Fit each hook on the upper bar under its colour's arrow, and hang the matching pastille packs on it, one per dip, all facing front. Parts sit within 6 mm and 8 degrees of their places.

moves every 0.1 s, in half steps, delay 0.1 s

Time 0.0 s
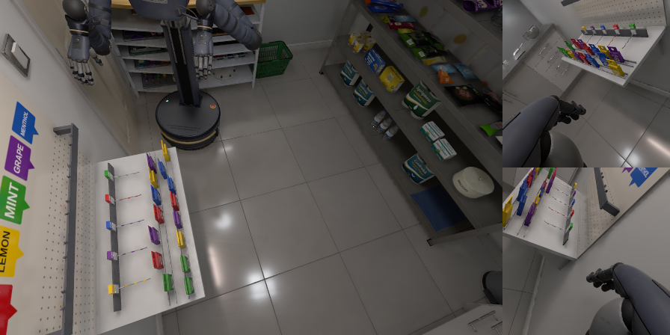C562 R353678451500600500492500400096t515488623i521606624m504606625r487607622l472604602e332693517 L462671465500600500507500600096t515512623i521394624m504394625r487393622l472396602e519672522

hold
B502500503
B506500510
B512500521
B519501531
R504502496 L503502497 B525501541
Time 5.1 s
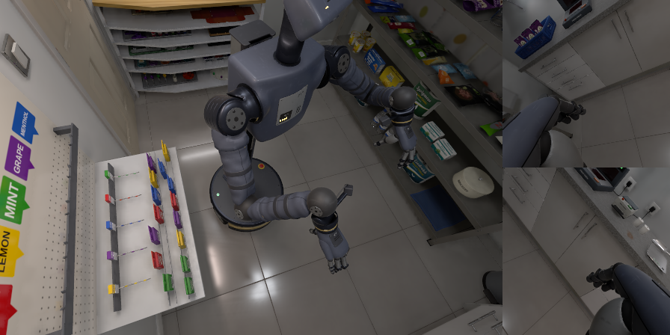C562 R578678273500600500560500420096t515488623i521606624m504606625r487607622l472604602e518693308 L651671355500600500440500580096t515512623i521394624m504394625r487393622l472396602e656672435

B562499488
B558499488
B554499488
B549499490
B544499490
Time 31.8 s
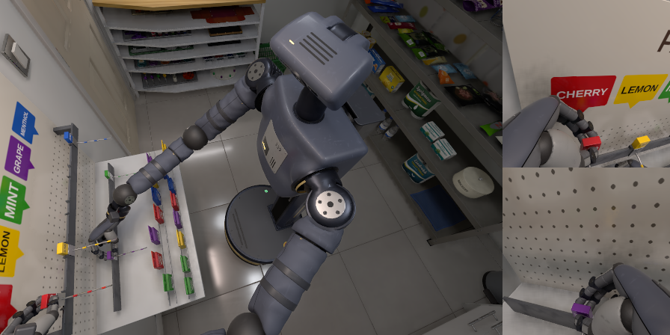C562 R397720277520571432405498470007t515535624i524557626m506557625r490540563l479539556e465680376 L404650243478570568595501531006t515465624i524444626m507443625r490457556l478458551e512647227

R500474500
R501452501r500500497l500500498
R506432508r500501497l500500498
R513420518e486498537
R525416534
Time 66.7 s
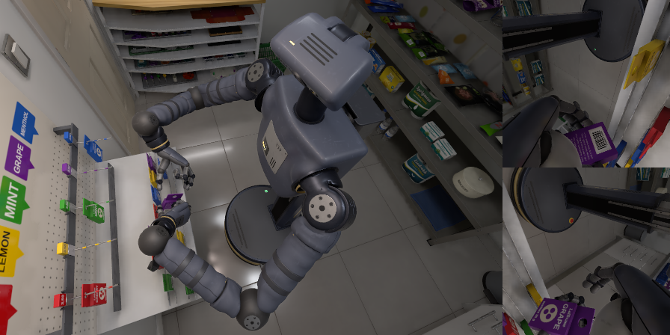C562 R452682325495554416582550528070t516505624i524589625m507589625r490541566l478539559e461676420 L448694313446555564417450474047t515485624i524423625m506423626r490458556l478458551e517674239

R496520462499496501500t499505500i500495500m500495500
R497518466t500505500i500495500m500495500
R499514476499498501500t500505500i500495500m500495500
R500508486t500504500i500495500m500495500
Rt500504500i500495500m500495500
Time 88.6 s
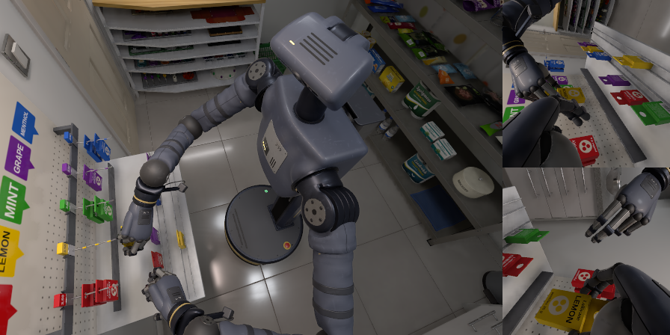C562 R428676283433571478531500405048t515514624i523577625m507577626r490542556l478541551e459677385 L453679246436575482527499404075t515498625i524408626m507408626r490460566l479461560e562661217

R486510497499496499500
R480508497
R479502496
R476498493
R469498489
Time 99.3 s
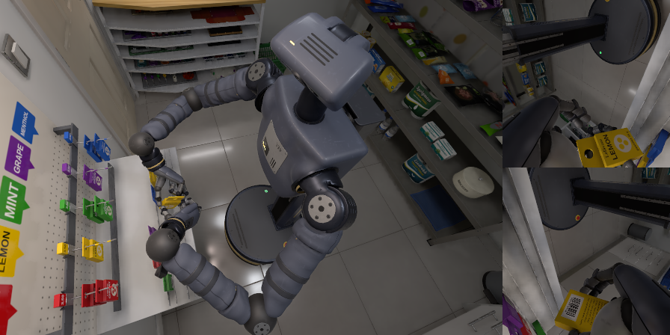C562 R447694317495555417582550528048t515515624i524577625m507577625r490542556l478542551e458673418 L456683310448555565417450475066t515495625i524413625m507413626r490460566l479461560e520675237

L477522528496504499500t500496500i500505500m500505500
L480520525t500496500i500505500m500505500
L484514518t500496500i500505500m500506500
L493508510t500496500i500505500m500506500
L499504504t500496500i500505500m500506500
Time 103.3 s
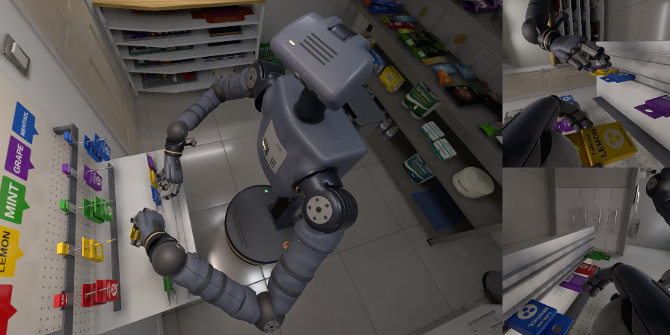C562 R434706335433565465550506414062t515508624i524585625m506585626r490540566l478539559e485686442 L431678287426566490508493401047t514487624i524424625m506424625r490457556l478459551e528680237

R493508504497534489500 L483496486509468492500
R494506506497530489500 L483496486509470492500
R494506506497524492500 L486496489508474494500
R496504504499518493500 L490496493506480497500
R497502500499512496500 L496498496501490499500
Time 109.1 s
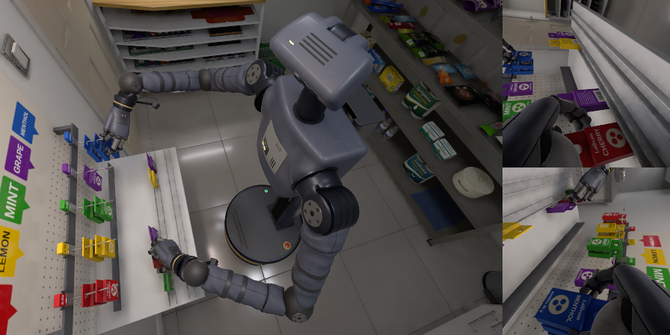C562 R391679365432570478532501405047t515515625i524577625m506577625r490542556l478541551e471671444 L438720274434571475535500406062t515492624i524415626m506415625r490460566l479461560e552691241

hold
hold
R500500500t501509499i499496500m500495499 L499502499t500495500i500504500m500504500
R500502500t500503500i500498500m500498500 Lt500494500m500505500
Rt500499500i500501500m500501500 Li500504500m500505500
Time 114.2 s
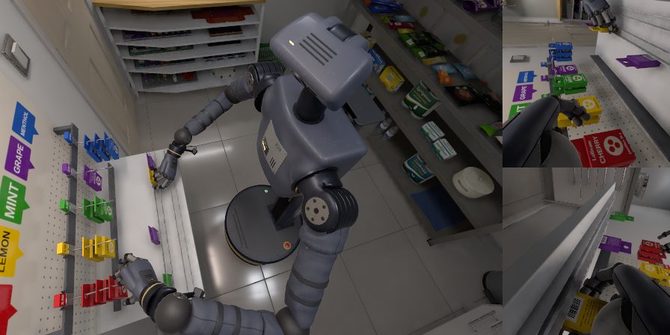C562 R419726353420553472533501406048t515513624i524576625m506576625r490540563l479540557e500689448 L436678257426565480526500403075t515499624i524408625m507409626r490459564l479461556e545676227

R520442477506486503500r500500497l501501498 L547494538493528504500r500500502
R531434460510476504500l501500498 L540496543492534506500l500500502
R541438448514470506500t500512499r500500497l500500498e465490490 L534498542492536506500
R545444446517466506500e460492483 L531500540492536506500l501500501
R543450449516464507500r500501497l500500498 L527500538492536506500l501500501
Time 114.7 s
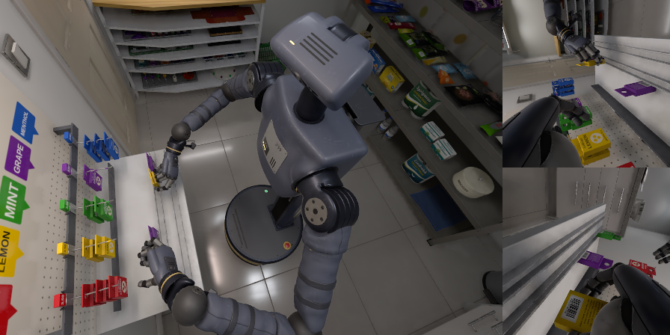C562 R428712343424553461552512415048t515513624i524576626m507575626r490540559l479540554e493687446 L445677267420560497499494400075t515499624i524408625m507408626r490459566l478461559e550674225

R538458453513464507500 L524500535490534507500
R531464460511464506500m499493498l500501498 L518500533489534506500
R526470466511464506500 L515502530489534506500
R520474472510464507500r499501499 L513504527490534507500
R516480476507464507500 L511504525490534507500
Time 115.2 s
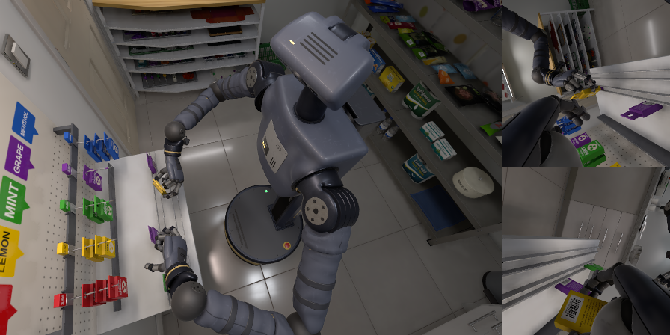C562 R437702331438553442577526441048t515513624i523576626m506575625r490541557l478541552e480682441 L450677277419555519466482408075t515499624i524408625m507408626r490459566l479461559e548674225

R511484480507464507500r500501499l500501499 L508502523489534506500
R507488484506462508500 L507504521489534506500
R504488487504462507500 L504504521489534508500
R506490486504464507500r500501499 L503504520489534508500
R507490484506464508500 L504506524487534507500
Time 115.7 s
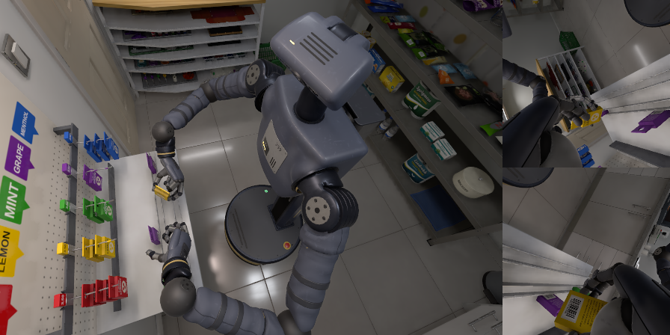C562 R440699326457552427590534472048t515513624i523576626m506575625r490542556l478542551e472679436 L452678284424553538441469425075t515499624i524408625m507408626r490459566l479461559e541674227

R509490483506464508500 L506506528487534507500
R509490483504464510500 L507506533487534507500
R511490483506464511500 L508506540489534508500
R513490482506464511500 L511506545489534508500
R513488479506464511500 L513506550487532507500
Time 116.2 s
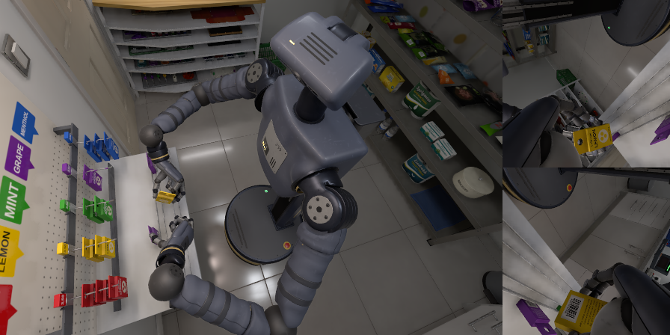C562 R443697321476553419590543501048t515513624i523576626m506575625r490543556l478542551e464676427 L454680293434552554425458448075t515499624i524408625m507408626r490459566l479461559e532674230

R514490480504466510500 L514508554487532507500
R513490482504468510500 L514508557490530507500
R513492484504474507500t499513499i500495499 L513506550492524506500
R510494487503480506500 L510502535493518504500
R504498493501490504500 L506500517
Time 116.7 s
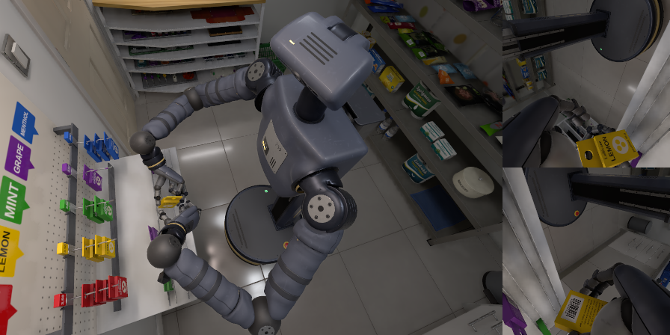C562 R447695317495555416583550527048t514513625i524576625m506575625r490543556l478542551e459673418 L458681307446555564418450473075t515499624i524408625m507408626r490459566l479461559e523674235

L503500506
R500498500
L500500500
L499502501t500496500i500504500m499504500
L490506507500502500500t500495500i500505500m499505500
L483512514500504500500t500495500i500505500m500505500
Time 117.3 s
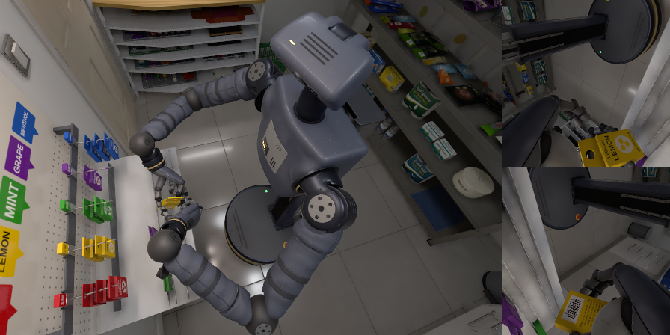C562 R447695316494555416582550527048t514513625i524576625m506575625r490543556l478542551e458673418 L457682308446555564418450474067t515495624i524412625m506412626r490459566l479461559e522674236

L477518523t500495500i500505500m500505500
L476522527500502497500t500495500i500505500m500505500
L480520523t500496500i500505500m500505500
L486516517500502500500t500496500i500505500m500505500
L493508510t500496500i500505500m500505500
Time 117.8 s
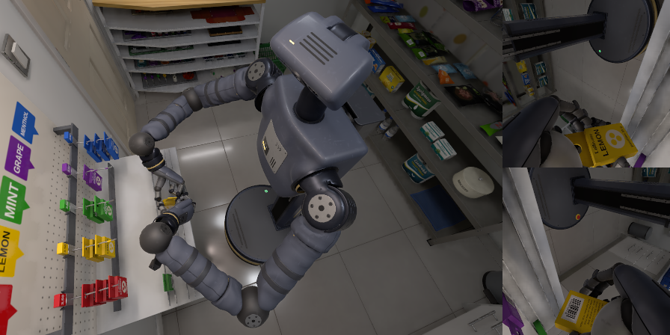C562 R447695317494555416582550527048t514513625i524576625m506575625r490543556l478542551e458673418 L452687314448555565417451475055t515489624i524419625m506419626r490459566l479461559e517676241

L497502503t500496500i500505500m500505500
L499500501t500496500i500505500m500505500
Lt500499500i500501500m500501500
Lt500495500i499502500m500502499
Lt500490499i499504499m500504498r500500497l500500498
Rt500509499i500496500m500495499 Lt501488498i499506499m500506498
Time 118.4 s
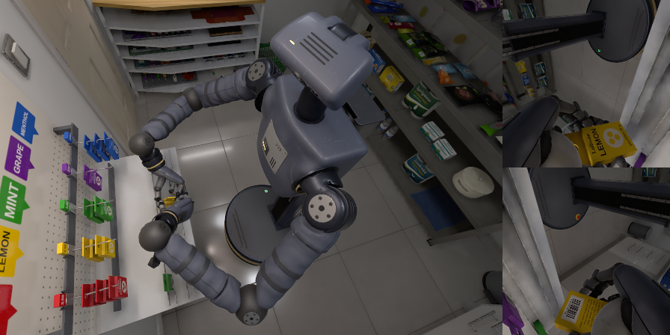C562 R447695317494555416582550527048t514513625i524575625m506575625r490543556l478542551e458673418 L452687314448555565417451475048t515486625i524422625m506422625r490459565l479461559e516676241

R501498499t500503500i500499500m500498500 Lt501489499r500500497l501500497
Rt500499500i500501500m500501500 L500498500t501489499i500507500m500507499r500500497
R500498500t500498500i500502500m500502500 L500496500l501499498
R500496500t500497500i500504500m500504500 Lr500500497l500500498
Rt500496500i500505500m500505500 L501496501t500488499l500500498
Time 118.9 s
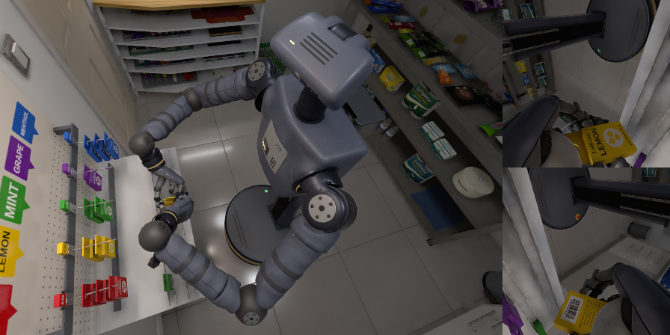C562 R447694316494555416582550527054t514509625i524579626m506578626r490543556l478542551e458673418 L451687314448555565417451475047t516486624i524423626m506423625r490460560l479460555e516676241

R500500506t500495500i500507500m500508500r500500503l501498502 L501496499i499506499r500499497l500500498
R494500520t500499500r500499503l501497503 L503490483500496500500
R491502534497502500500r500498507l501498506 L503484469501492499500r500499498l500499498
R491510537494512500500r500499503 L497482463504484496500
R496518533490520499500i500501500r500500502l500500503 L487484462508474494500r500499498
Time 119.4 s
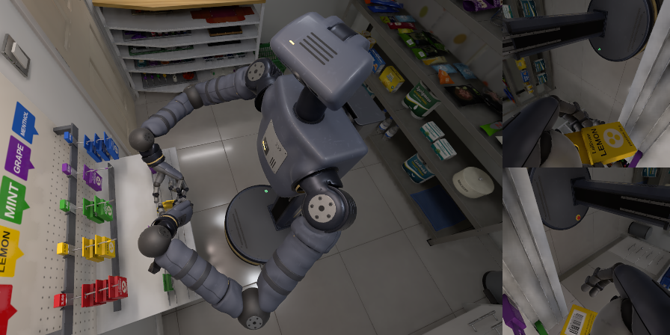C562 R445695322491553416583550523063t515507625i524585626m506585626r490541562l479539556e461674424 L451684309445555563418452469047t515486625i524423626m506423625r490459557l479459552e519675238

R497524528484528499500r500500502l500500502 L479488465510466493500
R500528525482532499500l500500502 L477490469511464492500t500488498l500499499
R503530523482532499500 L476490470511464492500
R504528521482532499500r500500502l500500501 L476490473511464492500
R503528520482534499500 L479492476510462490500
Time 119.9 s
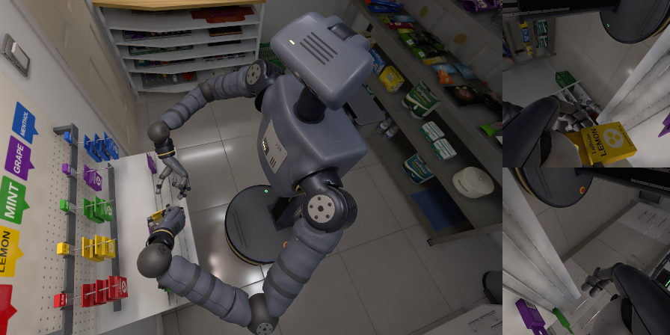C562 R444702329465539415586550488063t514508625i524585626m506585626r490541564l478539559e474679439 L444681299430554546431464437047t515486624i524423626m506423625r490458556l478458551e524676236

R501528518482534499500r500500502 L479492479509462492500
R501526516484534499500r500499501 L482494482510464493500
R501524516486534497500 L482496484511464492500
R501520516487536496500 L484496487511464492500
R501518513489536494500 L486494491510464493500
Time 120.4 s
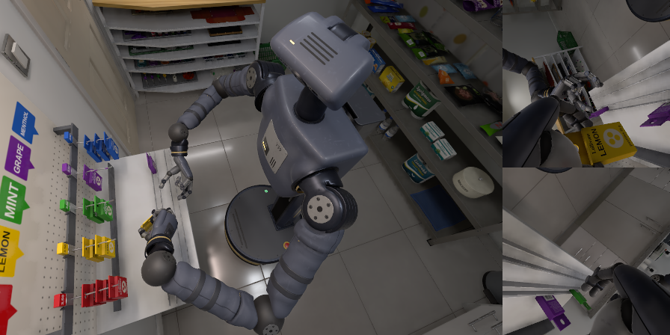C562 R443708333442530424579544458063t514508625i524585626m506585626r490540566l478539559e488682448 L439680294423557528451475416047t515486624i524423626m506423625r490458556l478458551e527677235

R500512511492536491500 L487496493510464493500
R500510508494536489500 L487496493511464492500
R497504506497536489500e545534486 L486496491511464492500
R496500504499534487500 L484496493511464492500
R493494507501534484500 L483496489510464490500
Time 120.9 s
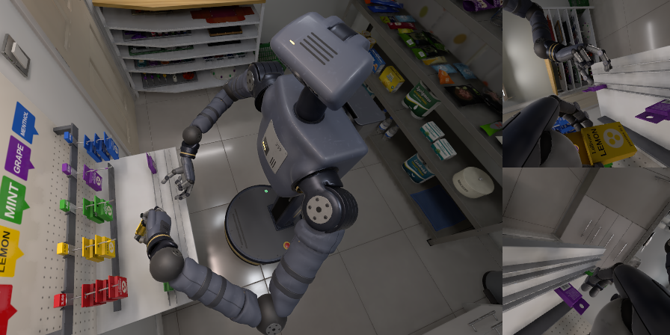C562 R442710336424533445564535432063t514508625i524585626m506585626r490540566l478539559e500689447 L435679291421561507481487403047t515486624i524423626m506423625r490458556l478458551e529679236

R489492511503532480500 L482496487509464492500
R483490523503530477500 L480494486510464493500
R476492535501530476500e514512489 L482494484511464492500
R470492549497528475500e510500504 L480494483511464492500
R465492561494524475500e501486521 L480494483510466493500
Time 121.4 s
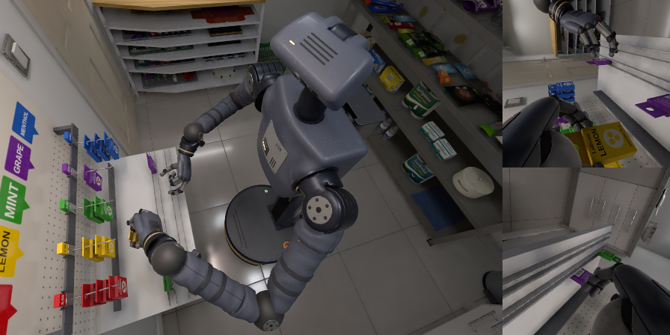C562 R437708345420550467549523416063t514508625i524585626m506585626r490540566l478539559e504694443 L430678286427568488513497401047t515486624i524423626m506423625r490458556l478458551e527681238

R459494575493522473500e494472537 L483494486506472494500
R453494583492522472500e494466542 L487496490504480496500
R452496588490520473500e496462544 L494498497503490497500
R455496585490516476500e496462541
R463496571492512480500e497470531
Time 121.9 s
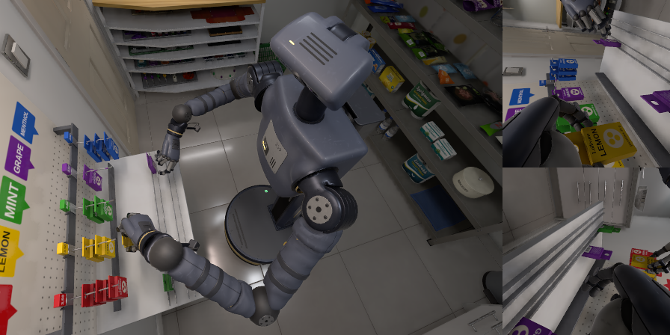C562 R424708369431568476536504407063t514508625i524585626m506585626r490540566l478539559e503685454 L428677284433571480528500404047t515486624i524423626m506423625r490458556l478458551e525681240

R472496551494508486500
R484500527496504493500
R494500508
R500500500500502500500
hold
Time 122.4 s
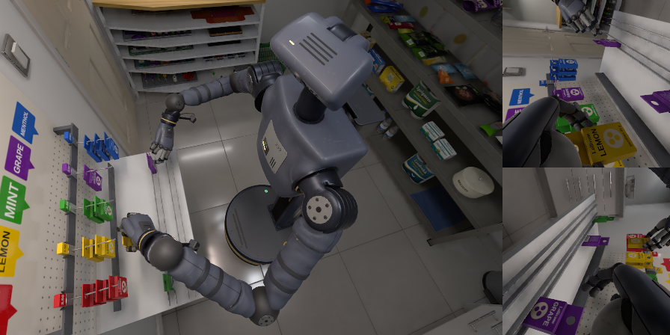C562 R421708374433571476533500406063t514508625i524585626m506585626r490540566l478539559e503682457 L428677284432571480528500404047t515486624i524423626m506423625r490458556l478458551e525681240

hold
R489520497 L486500494501500499500
R477538494500498500500 L472500489
R469546491 L462500487503500500500
R469546491 L459502487
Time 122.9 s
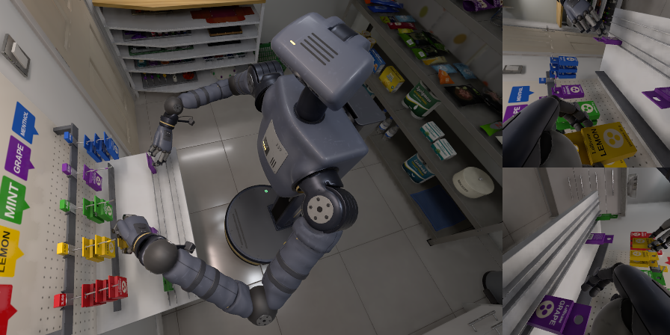C562 R417714373433571476534500406063t514508625i524585626m506585626r490540566l478539559e501685453 L423677282433572481528500404047t515486624i524423626m506423625r490458556l478458551e522680241

R476540490 L470506490
R484530493 L483510494
R492514497 L494508497
hold
hold
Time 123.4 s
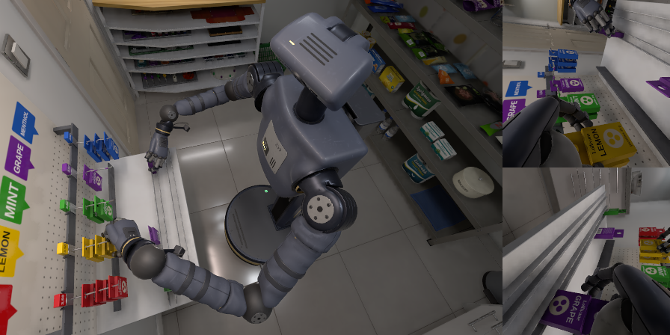C562 R413721371433571476534500406063t514508625i524585626m506585626r490540566l478539559e499687450 L418679281433572481528501404047t515486624i524423626m506423625r490458556l478458551e520680242

hold
R500500500t501504500i500495500m500495500 L500500500t500494500i500503500m500503500
R499502499 Lt500501500i500501500m500501500
Ri500495500m500495500 L500502500t500501500i500498500m500499500
R497502500t500504500i500495500m500495500 Lt500502500i500497500m500497500
Rt500504500i500495500m500495500 L501502501t500503500i500496500m500496500
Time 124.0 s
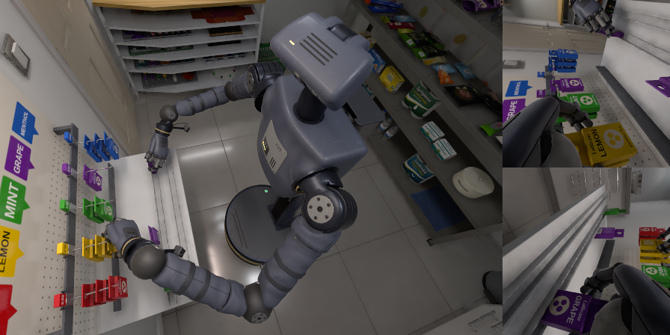C562 R413721371433571476534500406052t515512625i524579626m506579626r490540566l478539559e499687449 L418680281433571481528501404051t515488624i524421626m506422626r490458556l478458551e520680242

R499498499t500504500i500495500m500495500 Lt500506500i500493500m500493500r500501502l500501501
R499478499t500501500i500499500m500499500 L506498503t500503500r500503503l501503503
R499456493t500507499i499498499m500498499r500500499l501500499 L511496503r500501506l501502505
R499432476t500512498i499496499m500496498r500500497l501500497 L524494504r500500504l500501503
R500420455501502501500i499495499m500495498 L534492509r500501503l500500502
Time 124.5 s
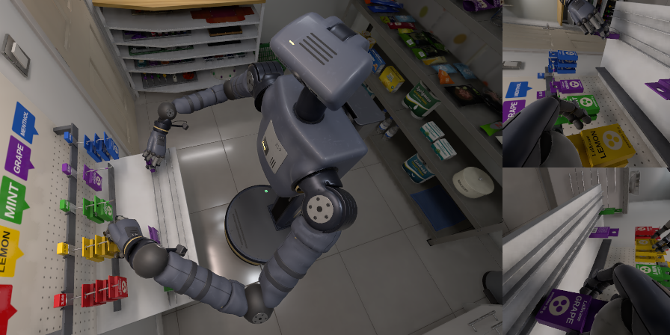C562 R412713369433571476534500406048t515514624i523577625m506577625r490540565l479539558e496686450 L421679282433571481528501404062t515492624i524415626m506415626r490460561l479461555e522680241

R496416439t500512499i500493500m500493499r500500497l501500497 L540498514499498501500r500500502l500499503e523514500
R493418431i500493499m500493499r500500497 L541512524497496503500r500500502
R492420429l500500498e442504445 L541536538494492506500r500500502
R492422429r500500497l500500498e439502439 L540558548491488508500r500500502l500500501
R492424432 L537572548490488513500
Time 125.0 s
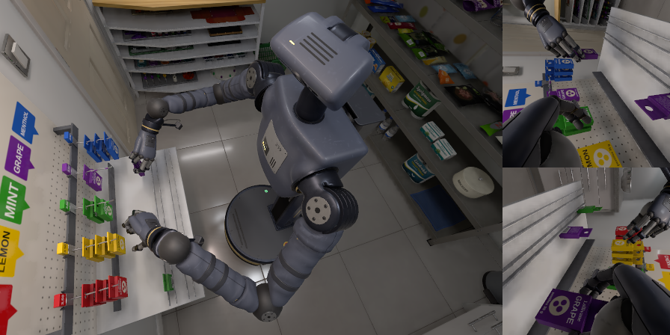C562 R411691351433570477533500405048t515514625i524576625m506576625r491540560l479539554e481686438 L431685289431568474534498406062t515492624i524415626m506415626r491460565l478460558e531688244

R493426436500502500500r499501497l500501498 L532580544491490517500r500500502l501501501
R497440449 L528584537494494520500
R499458465 L527580530496496518500
R500478483t501513499r500501499l500501499 L521562521497500514500
R500492494497500500500 L514544514499502510500
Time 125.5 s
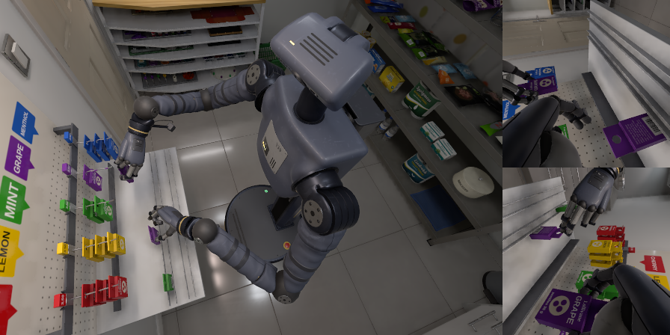C562 R410678340433571478532501405048t515514625i524576625m506576625r490541557l479540552e470683427 L438705298423555467539499408062t515492624i524414626m506415626r491460566l479461559e548699253

L506522506499502507500
Rr500501499l500501499 L503508503500500503500
L500500500
hold
Rr500502499
hold
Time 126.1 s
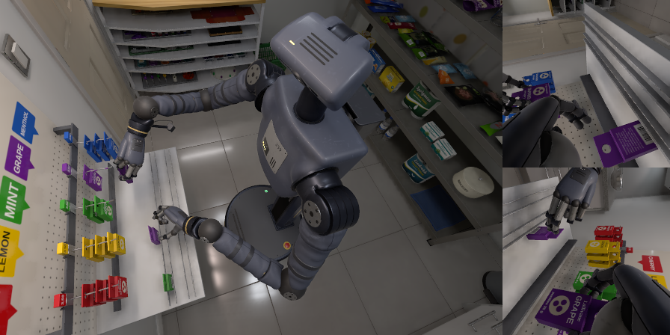C562 R410678339433570477532499405048t515514625i524576625m506576625r490543556l478542551e470683427 L439708299422553468538500408062t515492624i524415626m506415626r491460566l479461559e551700254

R493500499501500501500 L497510497
R482500493500500503500 L492528494500502500500
R466500486 L483550491
R455500483 L477564489500504500500e499502504
R449498483 L476568490e497502506
R448498484 L480560491e493502504
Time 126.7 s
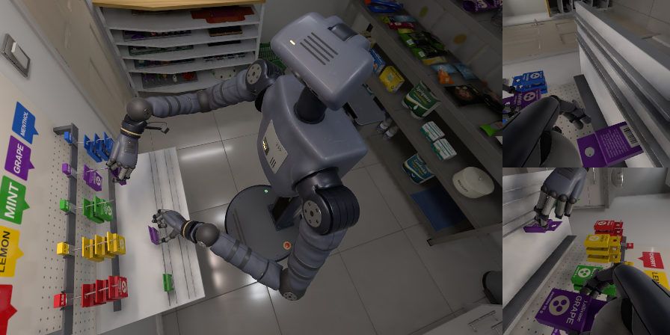C562 R402678337432570477532500405048t515514625i524576625m506576625r490543555l478542551e466681422 L435719297421553469536500407062t515492624i524415626m506415626r491460566l479461559e551700254

R455500486 L484546493e492500503
R470508490500502503500 L487534496e492500503
R486510497 L492522497
R497506500500500500500 L497510500
R500500500 L500502500
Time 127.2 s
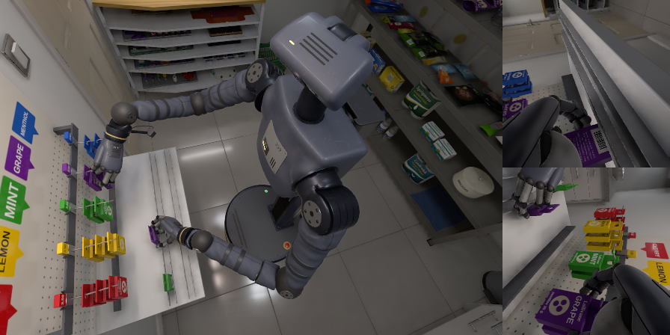C562 R393679334431569478531500405048t515514625i524576625m506576625r490543555l478542551e463680418 L431729295421553469536500407062t515492624i524415626m506415626r491460566l479461559e549700255

hold
hold
R500500500t501506499i500497500m500497499 Lt500495500i500504500m500505500
Rt500499500i500499500m500499500 L499500499
R501502501t500499500i500502500m500502500 Lt500495500i500504500m500505500
Rt500498500i500503500m500503500 L497502500t500496500i500504500m500506500
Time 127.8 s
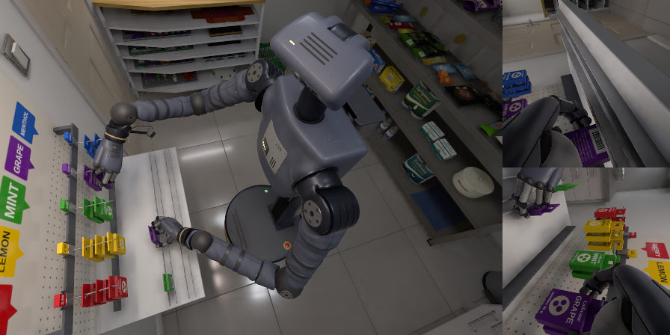C562 R393679334432569477531500405050t515512625i524577625m506576625r490543555l478542551e463680418 L431729295421553469536500407054t515488624i524418626m506419626r491460566l479461559e549700255

Rt500497500i500504500m500504500 Lt500496500i500505500m500506500
R503500500t500493500i500508500m500509500r500499502l500499501 Lt500501500i500505500m500501500
R506500503t500490500i500512500m500513500r500496504l501497503 Li500506500
R510498504t500493500r500499505l500499504 Lt500497500i500502500m500503499r499499499
R525494509r500499503l500499503 Lt501490499i500502499m500505498r499499498l500500499
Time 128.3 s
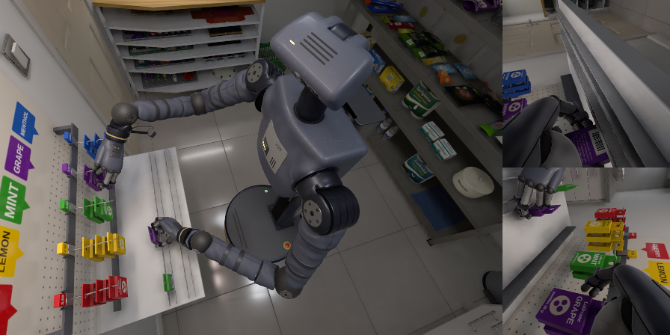C562 R394679335431569477531500405073t515502625i524590625m506591626r490541559l478540553e464680419 L431730295421553469536500407050t515488624i524424626m506423626r490460566l479461559e549700255

R541490513500498500500r499501504l501500505 L503494500t501485498i499503499m500507498r500500497l500500497
R551488514501490504500r499500504 L503476503i499504499r500500497
R554488511501482507500l501500504e518508527 L503456506496502499500i499506500m500507499r500500497l501500497
R549492507503474508500r500500502l500500502 L510432518489508494500i500506499r500500497
R541496504504468510500 L520418534483514489500r500500497l501499498
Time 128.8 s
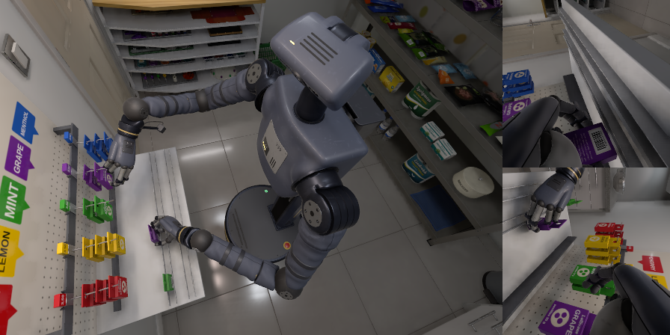C562 R407676337431566470542503409075t515501625i524591625m506592625r490541565l479539559e468681426 L432721297421553469534496406047t515486624i524423626m507423625r490460562l479461556e547699253

R534498503504466513500r500499501 L527414544480520486500r500500497l500500498
R530500501504466513500 L528418548477522483500
R527500499503464511500r500499501 L525426545477524483500r500499497l500500498
R524500501504464510500 L521434538480528486500
R523500503506464511500 L517446528484530487500
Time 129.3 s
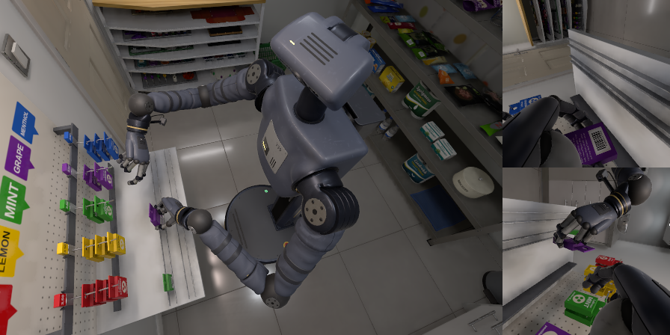C562 R415676337437560451568512428075t515501625i524591625m506592625r490540566l478539560e468679430 L439701309423558475512474404047t515486624i524423625m507424625r490459558l479460552e531691248

R523500503504466513500 L514456520487532490500r500499499l500499499
R521500504503466511500 L510466513490534490500e465466482
R520500509503466511500 L507474507492536491500e472468483
R518500510503464511500 L503480503496536493500r499499499l500499499
R518500510503464511500 L501486499497536494500
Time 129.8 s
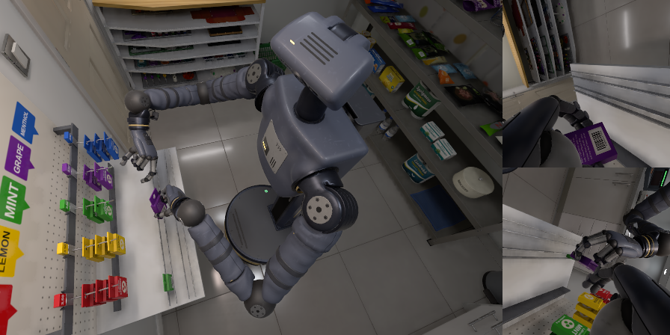C562 R421676338449555434585523453075t515501625i524591625m506592625r490540566l478539560e467677432 L442692313422563494479466408047t515486624i524423625m507424625r490458556l478459551e522682243

R517500509504466513500 L500490494497536494500
R518500507504466513500 L499494493497536494500
R523502506506466511500 L499496493497536497500
R530504501506464511500 L500496494500536500500
R535506493504464513500 L503498494499536501500
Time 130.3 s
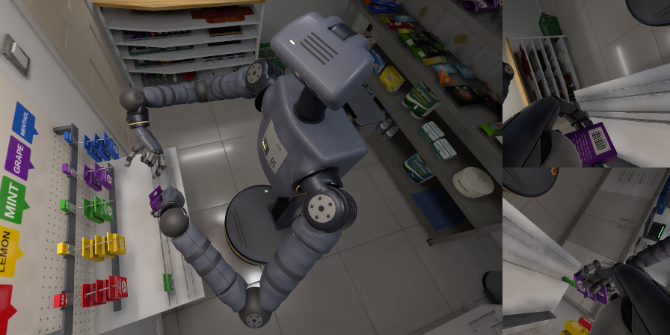C562 R428676339466553422592535484075t515501625i524591625m506592625r490540566l478539560e465675431 L442690312426565518449465421047t515486624i524423625m507424625r490458556l478458551e519675239

R542508486504466513500 L506502494499536501500
R550510479504466513500 L506504494499536504500
R557510472504466513500 L507504496499536507500
R564514465504466513500 L508506497499536507500
R565516461506468511500 L510508499499536510500
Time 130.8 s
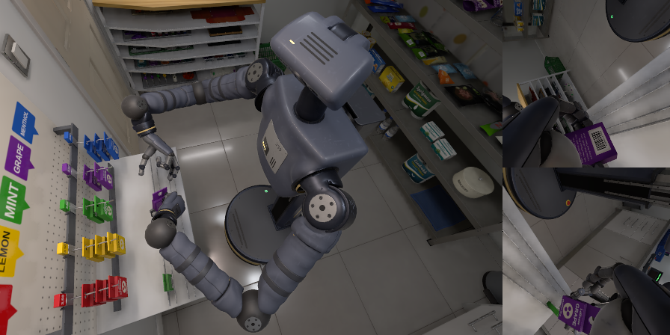C562 R440679334484553417589545511075t515501625i524591625m506592625r490540566l478539560e463675426 L443691312432563539430462440047t515486624i524423625m507424625r490458556l478458551e517673238

R555514465504474510500 L510510499499534510500
R541510473501482507500 L511510497499534510500
R523506486 L513510499500532511500
R508502497500498500500 L513508501500528511500
L510508501499524510500
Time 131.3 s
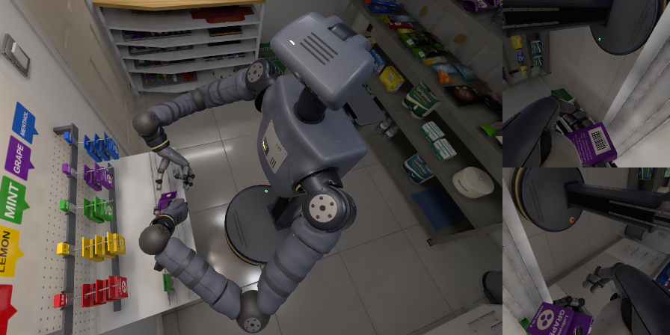C562 R452682327494554416582550527075t515501625i524591625m506592625r490540566l478539560e462677421 L447694312442557558419454464047t515486624i524423625m507424625r490458556l478458551e518673238

L507506501499518507500
L504504501500510503500
hold
R500498500
hold
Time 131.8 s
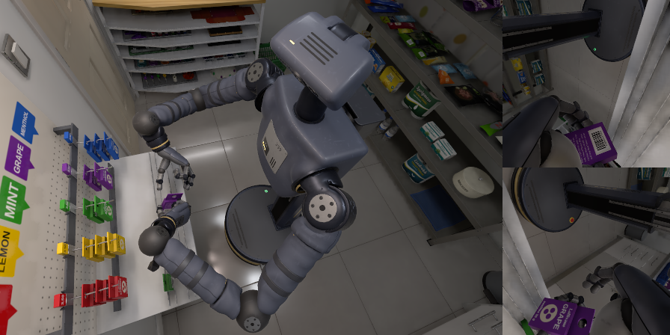C562 R452681327494554416582550527075t515501625i524591625m506592625r490540566l478539560e462677421 L448695313446555564417450473047t515486624i524423625m507424625r490458556l478458551e517673238

R500500497t500503500i500495500m500496500
R497506489500498500500t500504500i500494500m500495500
R496514479497496500500i500494500m500495500
R496520467t500504500i500494500m500495500
R497522463497498500500i500495500m500495500
R497520469t500504500i500495500m500495500
